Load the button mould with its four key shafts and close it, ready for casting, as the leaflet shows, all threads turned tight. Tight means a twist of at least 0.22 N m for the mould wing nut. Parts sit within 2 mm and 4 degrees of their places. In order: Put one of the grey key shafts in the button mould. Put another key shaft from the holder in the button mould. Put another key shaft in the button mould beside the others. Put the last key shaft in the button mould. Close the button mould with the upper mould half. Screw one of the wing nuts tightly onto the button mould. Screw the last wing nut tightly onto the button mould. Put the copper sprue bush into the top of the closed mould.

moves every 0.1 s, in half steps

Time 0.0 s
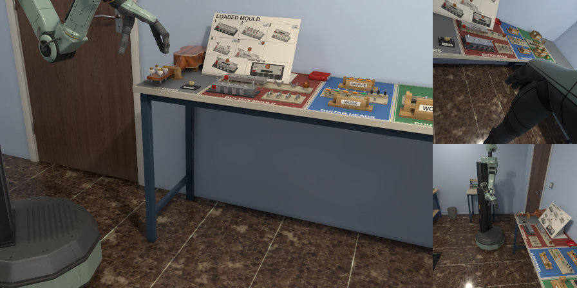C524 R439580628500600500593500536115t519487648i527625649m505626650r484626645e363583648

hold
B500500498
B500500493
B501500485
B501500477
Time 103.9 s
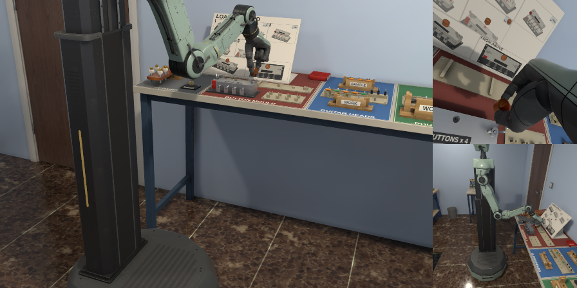C524 R538617718501600500562499579011t519536648i521578650m509554575r487552567e474592628

R416504497
R433508498
R450514500
R472520499
R489518501
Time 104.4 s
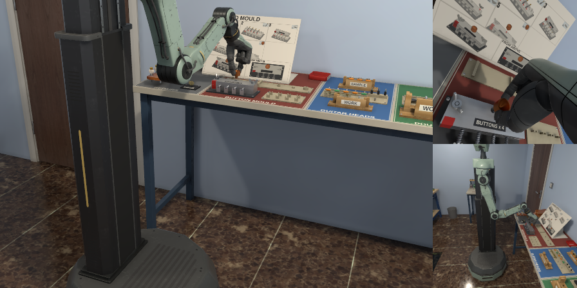C524 R522620717500600500562500579011t519536648i521578650m509554575r487552567e465595623

R497512500
hold
Rt504523492
hold
hold
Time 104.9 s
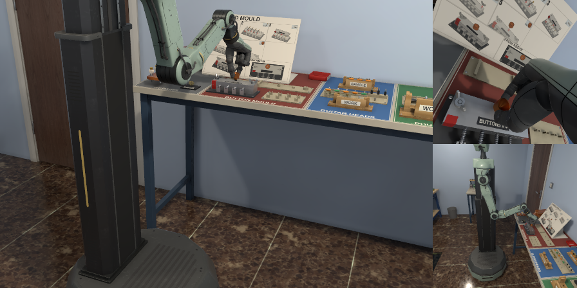C524 R522622718500600500562500579011t521536648i521578650m509554575r487552567e465595622

R502500501
R500502503
R500504503
R500506500
R500508500
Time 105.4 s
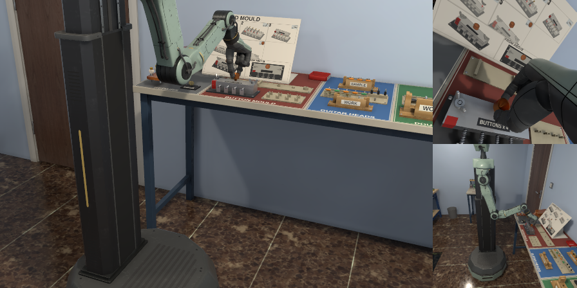C524 R522623718500600500562500579011t521536648i521578650m509554575r487552567e465595622

R500510500
R500510500
R500510500
hold
hold
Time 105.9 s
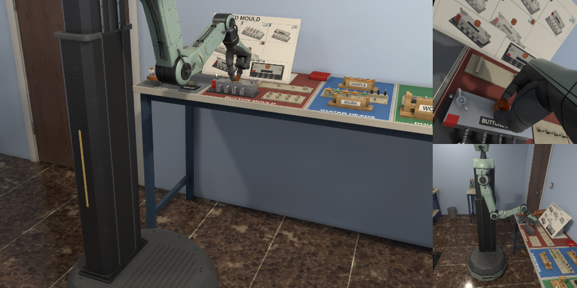C524 R522625718500600500562500579011t521536648i521578650m509554575r487552567e465595622

hold
Rt501516495i503483495
Rt500505499i501495499
Rt500499500i500501500
hold
hold
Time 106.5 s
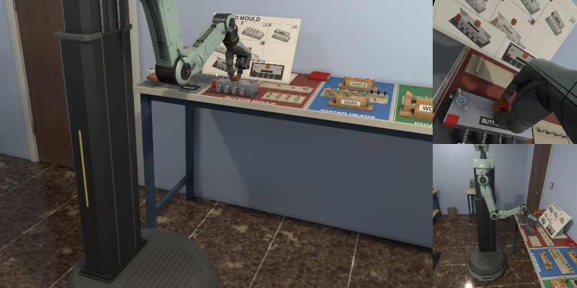C524 R522625718500600500562500579014t521533648i520580650m508554575r487552567e465595622

Rt501500500i499501500
Rt500497500i499503500
Rt500492500i499508500m500499505r500498504
Rt499488500i499510500m500498508r500498506
Rt499488500i500511500m500498509r500499506
Rm499500507r500499507
Rm499501506r500499506
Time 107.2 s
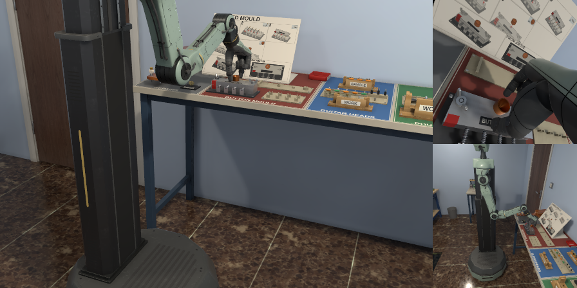C524 R522625718500600500562500579033t520520648i520593650m508552585r487550574e465595622

Rr500498505
hold
Rm500500501
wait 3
R498498499
R498484499
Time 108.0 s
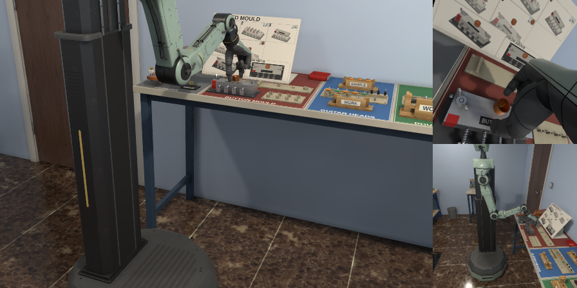C524 R522625718500600500562500579036t520518648i520594650m508552589r487548579e465595622

R500468500
R501452498
R501444493
R504442477
R504448461
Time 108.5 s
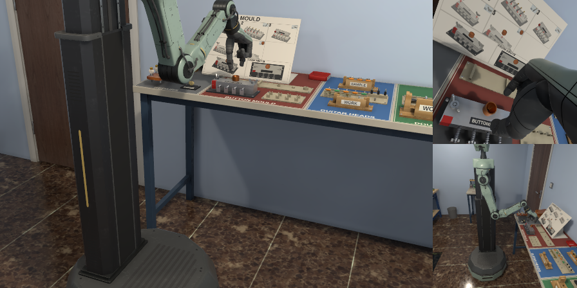C524 R522611715500600500562500579036t520518648i520594650m508552589r487548579e467594624

R505462457
R505476457
R504486464
R502490476
R502494488
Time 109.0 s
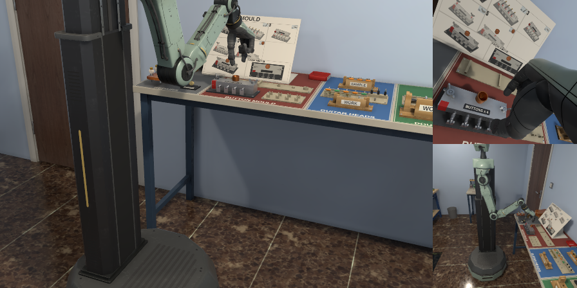C524 R523605705500600500561500579036t520518648i520594650m508552589r487548579e466595620

R501498496500500500500
R500500500
hold
hold
hold
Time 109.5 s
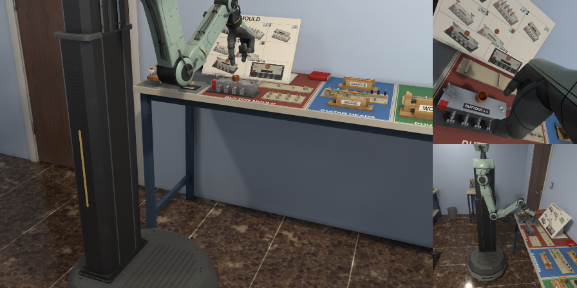C524 R523605705500600500561500579036t520518648i520594650m508552589r487548579e466595620

hold
hold
hold
hold
hold
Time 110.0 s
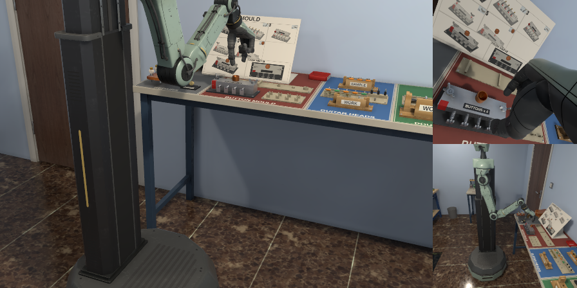C524 R523605705500600500561500579036t520518648i520594650m508552589r487548579e466595620

done
